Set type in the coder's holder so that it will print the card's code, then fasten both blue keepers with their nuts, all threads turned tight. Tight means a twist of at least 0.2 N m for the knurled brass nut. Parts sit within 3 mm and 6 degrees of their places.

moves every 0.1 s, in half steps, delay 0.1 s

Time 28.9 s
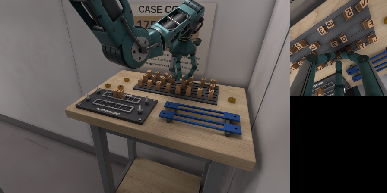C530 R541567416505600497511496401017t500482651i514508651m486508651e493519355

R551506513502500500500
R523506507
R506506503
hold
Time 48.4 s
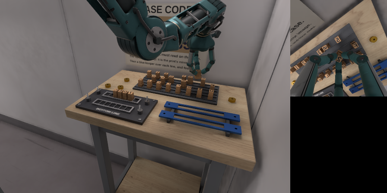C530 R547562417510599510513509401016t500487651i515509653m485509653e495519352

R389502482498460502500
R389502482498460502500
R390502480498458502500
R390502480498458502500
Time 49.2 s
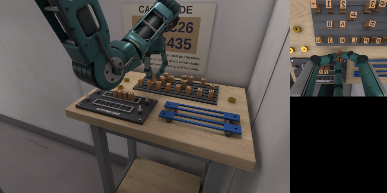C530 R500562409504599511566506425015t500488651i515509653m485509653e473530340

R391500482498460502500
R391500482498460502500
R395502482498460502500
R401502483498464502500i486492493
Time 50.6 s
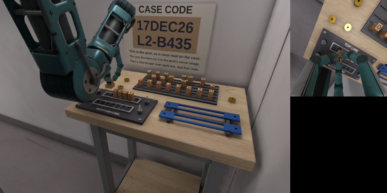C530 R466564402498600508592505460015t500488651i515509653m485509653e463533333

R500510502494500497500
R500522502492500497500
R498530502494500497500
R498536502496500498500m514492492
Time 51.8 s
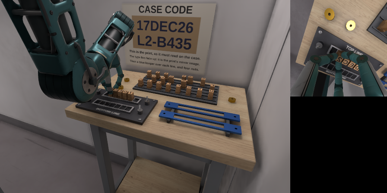C530 R466574403501600503591501460015t500488651i515509653m485509653e462533332

Rt500499500i501500500m499500500
Rt500498500i501501500m499501500
Rt500497500i502501499m499501499
R502498500t500496500i502501499m498501499
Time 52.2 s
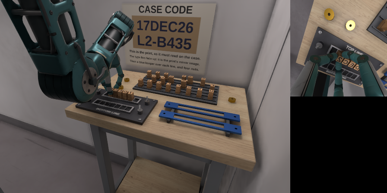C530 R466574403501600503591501459019t500486651i517510653m483510653e462533332

R500486500t500493500i505503499m495503499
R504470502t500493501i504502500m496502500
R517468508t500494501i502501500m498501500
R536474517
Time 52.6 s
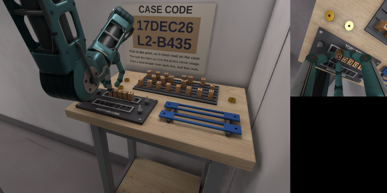C530 R467569403501600504591501459030t500478652i521512652m479512653e463532334

R563484530500502500500
R589492544t500501500i498499500m502499500
R604498550t500503499i497498499m504498498
R606500552500500498500t500501500i499499500m501499500
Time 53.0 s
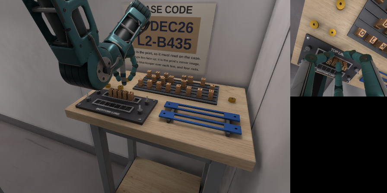C530 R484567412501600503591501458028t500478652i520511652m481511652e471529346

R606500552502502498500
R606498550
R606498550502502498500
R604498550
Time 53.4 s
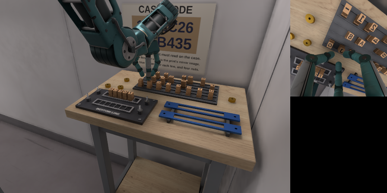C530 R507567423501600504590501457028t500478652i519511652m481511652e485520359

R601500547500502498500
R593502544
R568504533
R542506520
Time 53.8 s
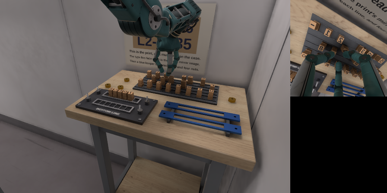C530 R526567432501600504590501457028t500478652i519511652m481511653e499505371

R519508509
R504506502
hold
R498502500
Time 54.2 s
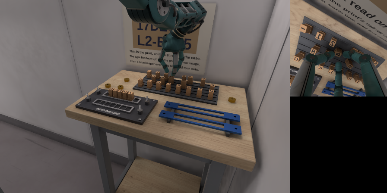C530 R528569433502600504590500457028t500478652i519511652m481511653e502501373

hold
hold
R500504500
R500508500
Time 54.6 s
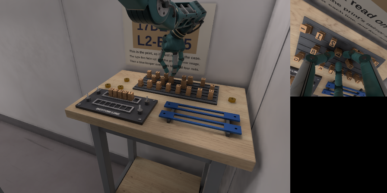C530 R528569433502600504590500457028t500478652i519511652m481511653e502501373

R500516502
R498522502
R498522502
R500518500t500502500i498499500m502499500
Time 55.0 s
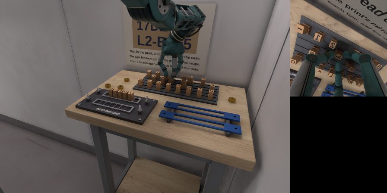C530 R528573433502600504590500457028t500478652i519511652m481511653e502500374

R502510500502502498500t500508500i493496500m507496500
Rt500504500i497498500m503498500
Rt500504498i495497498m506497497
Rt500506497i491495496m510494495
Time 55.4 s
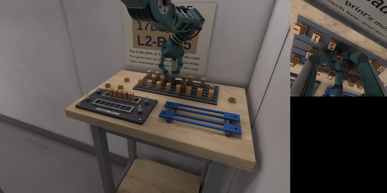C530 R528575434503600505590500456018t500483652i515509652m484509652e502500373

Rt500508496i489494494m511493494
Ri490494495
hold
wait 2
R500486500
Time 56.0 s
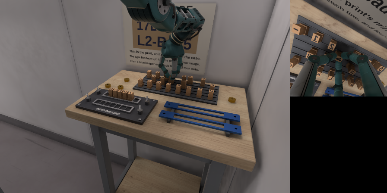C530 R528575434503600505590500456015t500485651i514508651m486508652e502501373

R498470500
R496454498500494500500
R493444495502486500500
R483448488510464499500
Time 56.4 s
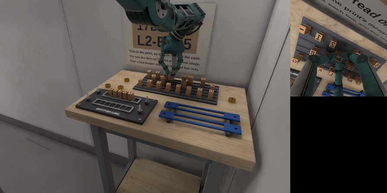C530 R528567433503600506591500459015t500485651i514508651m486508652e500503372

R477462479520446499500
R475482477530450488500
R477494479537466477500
R477500479540474469500
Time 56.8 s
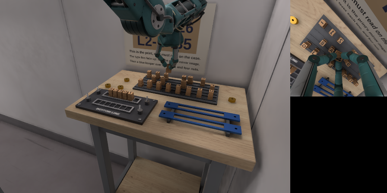C530 R523560430505597524599498489015t500485651i514508651m486508652e494514362

R473500476541468463500
R462502469537448444500
R450504463530430427500
R445504461514420421500
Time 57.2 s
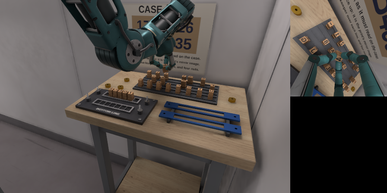C530 R517560425522581555592464515015t500485651i514508651m486508652e478528345

R445502461502416420500
R447500461492412424500
R449500461481410427500
R450500463475408432500
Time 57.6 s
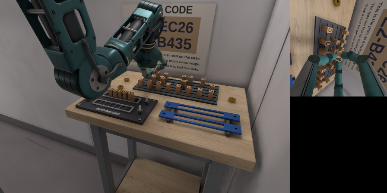C530 R505560417523566571534426558015t500485651i514508651m486508652e465533332

R448500463468406437500
R448500463463406443500
R446500463460404448500
R446498463457402456500
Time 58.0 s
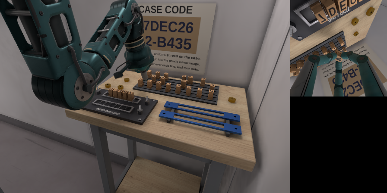C530 R494560408506576565455444570015t500485651i514508651m486508652e461533326

R446498463455400462500
R448500465454396468500
R448500467455396472500
R450500467461394475500
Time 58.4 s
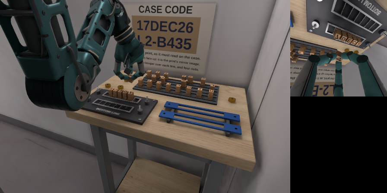C530 R482560400491593535406481527015t500485651i514508651m486508652e460533327

R450498467467390476500
R452500468473388474500
R454502468479388477500
R457504470481392479500
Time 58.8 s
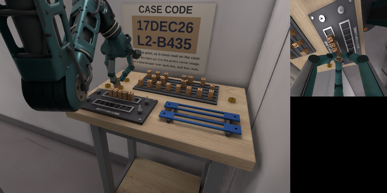C530 R472560392494600505413498451015t500485651i514508651m486508652e459533321

R463506473484406482500t500505498i490495495m510495495
R472512482489434489500
R483514490495460493500
R495514495496482498500
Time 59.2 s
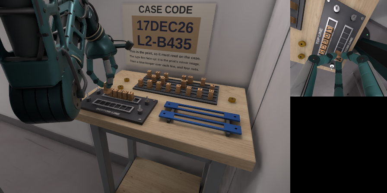C530 R465562387507600495455498411015t500485651i514508651m486508652e460533315

R498510498
hold
hold
R500506500502500502500
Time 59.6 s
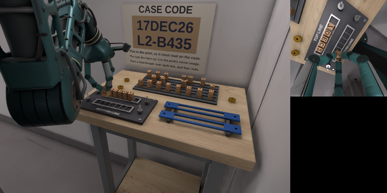C530 R465564387508600494460498409015t500485651i514508651m486508652e460533314

R500512498504500502500
R500522498
R500530500502500502500
R500536500
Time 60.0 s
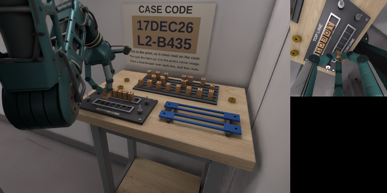C530 R465567386507600495460498408015t500485651i514508651m486508652e460533311

R500536500
R500526500
R500516500
R500508500
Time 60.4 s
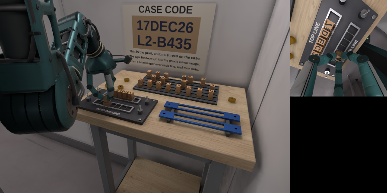C530 R465574386506600496460498408015t500485651i514508651m486508652e460533309

hold
hold
R500500500500502500500t500503499i495498498m505497498
Rt500501500i499500500m501500500
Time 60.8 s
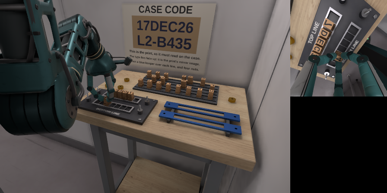C530 R465574386506600496459499409015t500485651i514508651m486508652e460533309

Rt500499500i501500500m499500500
Rt500498500i501501500m499501500
Rt500497500i502501500m498501500
R500498500t500497500i502501500m498501500
R500486500t500495500i505503500m496503500
R502472502t500495500i504502500
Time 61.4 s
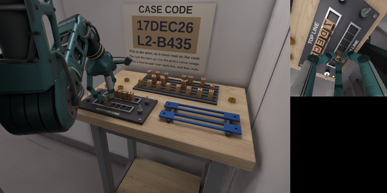C530 R465574386506600496459498409022t500481652i517510652m483510652e460533309

R513468510500502500500
R532474518502506500500t500498501
R560484534502512502500t500499501
R582492549501516504500t500501501i499499501m502499501
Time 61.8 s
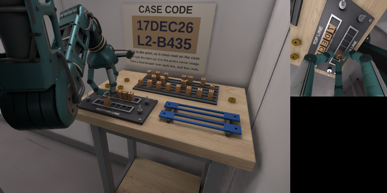C530 R469568389505600496456499410030t500477652i520512652m480512652e459533315

R595498557502518502500t500502499i498499499m503499499
R599500559502518502500t500506498i493496497m507496497
R599500559504518502500t500501500i499500500m501499500
R599498559504518502500t500503499i497498499m503498499
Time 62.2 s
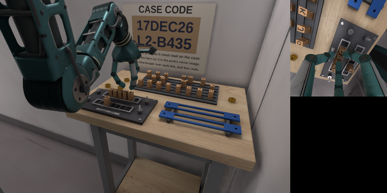C530 R489567401501600497445498417022t500480651i517510651m484509651e462533331

R599498559504518502500t500499501i502501502m498501502
R599500559502518502500t500501500i499499500m502499500
R601500560502520500500t500498501i502501501m498501501
R599500559504520501500
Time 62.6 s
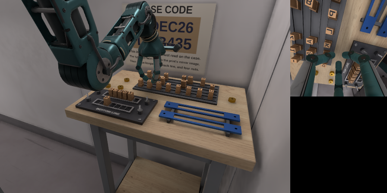C530 R510567414498600498434497425022t500480652i517510652m484509652e473528348

R597500559504518502500
R595498557504518502500
R592498556504518502500
R584502551504516501500
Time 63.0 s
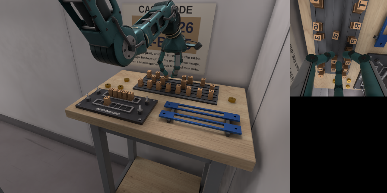C530 R531567427496600500424497435025t500479652i518510652m483510652e486518362

R562506538504512501500
R535508523
R515508512502504498500
R503506504
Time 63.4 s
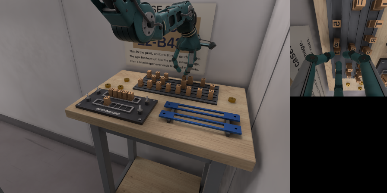C530 R543568434494600502420497440025t500479652i518510652m483510652e493510369

R498504502500500498500
R498502500
hold
hold
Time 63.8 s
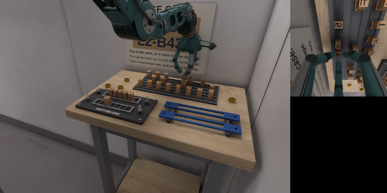C530 R543569434495600502420498441025t500479652i518510652m483510652e493511369

R500504500
R498508500
R498516500
R500522500500498500500
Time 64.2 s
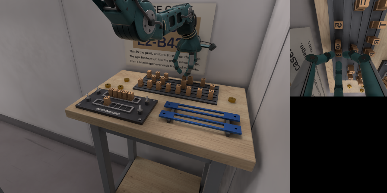C530 R543570434495600502420498441025t500479652i518510652m483510652e493511369

R500522500
R500518502t500502500i499499500m502499500
R500510500500502500500t500508500i494496500m504498500
R500504500t500505500i492495500
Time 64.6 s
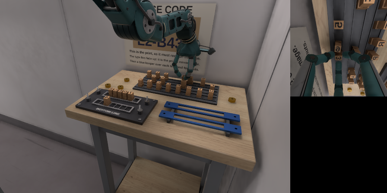C530 R543575434495600502420498440023t500480652i518510652m483510652e493510369

Rt500499500i501500500m504498500
Rt500499499m504498500
Rm504497500
Rt500505499i493496498m502499499
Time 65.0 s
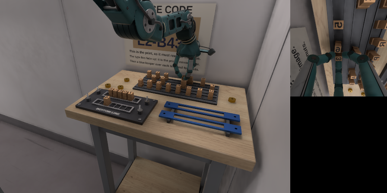C530 R543575434495600502420498441020t500481653i517510653m487508653e493510369

Rt500507498i490494497m505497497
Rt500507498i490494497m505497496
Rt500507497i490494496m507496496
Rm506497497
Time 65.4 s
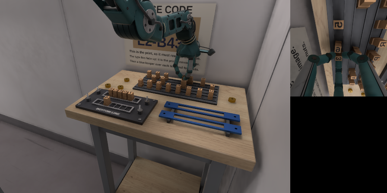C530 R543575434495600502420498441016t500482653i516509653m488507652e493510369

Rm505497497
hold
R500496500
R500486500
R500472500
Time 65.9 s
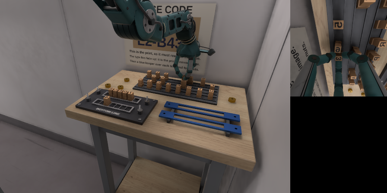C530 R543574434495600502420498441016t500482653i516509653m489507652e493510369

R496454498
R489444494
R466456481t500507497i489494495
R440474468498498500500t500508496i488494494m506496497
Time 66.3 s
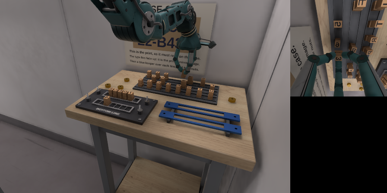C530 R541565433496600503420498441016t500482653i516509653m489507651e490513367

R417490455t500509496i487493493m507495496
R406496449498498500500t500510496i486493493m507495496
R400502447498498500500i486493493m507495496
R402502447498498500500i486493493m507495496
